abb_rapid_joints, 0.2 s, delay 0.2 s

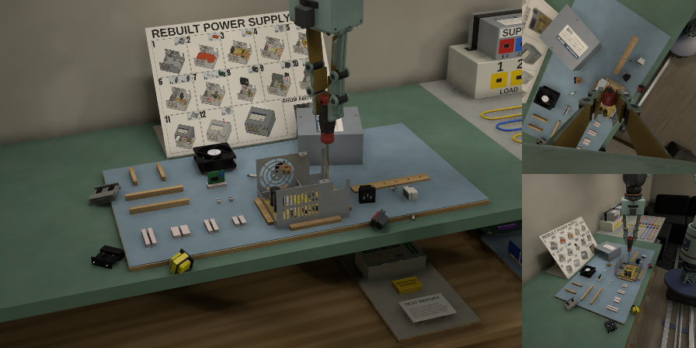R joints -34 42 75 -2 64 129, 778 502 210, 0 -3 -100, -100 7 0, 31. Torso joints 67. Base. Camera -223 1558 816, 67 -59 -46, -67 -74 -3
MoveAbsJ [-34.4,42.3,75.2,-1.7,63.7,129.3], vmax, fine, tool0;
g_MoveTo 30.5;
Set_torso [66.6];
Set_base [0.0,0.0,0.0];

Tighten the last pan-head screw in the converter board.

MoveAbsJ [-34.2,42.2,74.6,-1.3,64.7,149.5], vmax, fine, tool0;
g_MoveTo 21.1;
Set_base [0.1,0.2,0.0];
